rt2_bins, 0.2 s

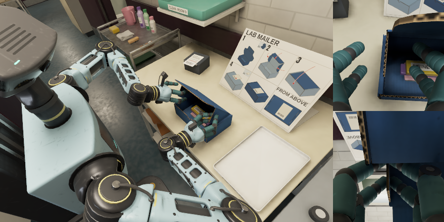R 487 -102 114, 100 -2 -4, 2 100 2, 0, tips 18 -7 130, 19 5 131, -19 6 130, -19 -6 130. L 474 99 143, 86 1 -50, 3 -100 3, 61, tips 18 39 131, 19 -38 131, -19 -39 131, -19 39 131. Base. Camera 162 -411 673, 27 63 -73, 81 -56 -17

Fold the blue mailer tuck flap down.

0 128 128 128 128 128 128 255 128 128 128 128 128 128 128 128 128 128 128 128 121 133 136 129 128 130 115 128 128 128 128 128 128 128 128 128 128 128 128 128 128 128
